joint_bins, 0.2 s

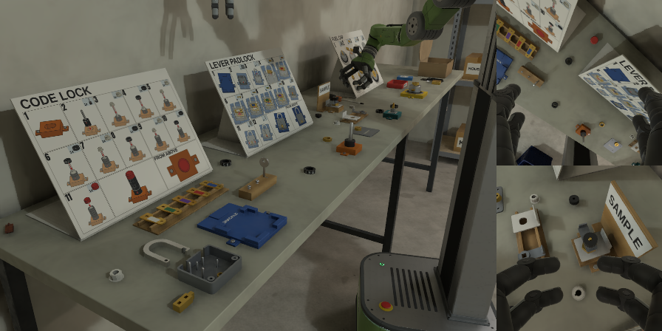R joints 64 -31 69 49 84 -131 24, 331 -379 94, 39 52 -76, 79 -61 0, 36, tips 18 -26 131, 18 26 130, -18 26 130, -18 -26 130. L joints 8 56 44 13 119 149 -141, 671 279 403, 0 0 -100, 31 -95 0, 126, tips 18 74 147, 18 -74 147, -18 -74 147, -18 74 147. Torso joints 833. Base. Camera 338 1395 455, 21 -90 -38, -97 -23 0

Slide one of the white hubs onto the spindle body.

141 132 117 128 121 142 119 73 128 128 128 128 128 128 128 128 128 128 128 128 128 128 128 128 128 128 128 255 128 128 128 128 128 128 128 128 128 128 128 128 128 128 128 128
